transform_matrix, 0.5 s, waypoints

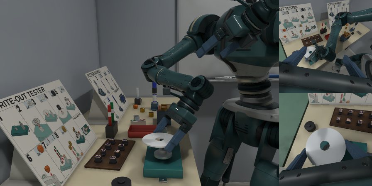R 446 51 101, 63 -12 -77, -18 -98 1, 108. L 322 133 370, 24 -76 -61, -97 -25 -6, 110. Base. Camera 804 661 402, -41 -89 -20, -90 43 -3
right matrix: 0.755 -0.176 0.632 0.446 -0.130 -0.984 -0.118 0.051 0.643 0.007 -0.766 0.101; gripper: 0.108
left matrix: 0.106 -0.966 0.236 0.322 -0.600 -0.251 -0.759 0.133 0.793 -0.061 -0.607 0.370; gripper: 0.110
base: 0.000 0.000 0.000

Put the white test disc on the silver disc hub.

right matrix: 0.736 -0.280 0.616 0.430 -0.209 -0.960 -0.187 0.046 0.644 0.009 -0.765 0.080; gripper: 0.098
left matrix: 0.104 -0.966 0.238 0.322 -0.599 -0.252 -0.760 0.133 0.794 -0.064 -0.605 0.370
